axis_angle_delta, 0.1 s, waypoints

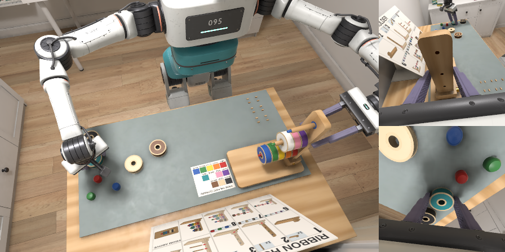R 413 -524 26, -30 -17 -94, 50 -87 0, 63. L 578 175 196, 0 -82 -57, -100 0 0, 60. Base. Camera 779 -252 799, -47 12 -88, 25 97 -1

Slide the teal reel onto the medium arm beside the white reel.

right position: 0.1 0.5 1.5; rotation: 0.52 -0.24 0.82 0.2; gripper: 5.3
left position: 0.0 0.0 0.0; rotation: 1.00 0.03 0.03 0.7; gripper: 5.0
base: 0.0 0.0 0.0
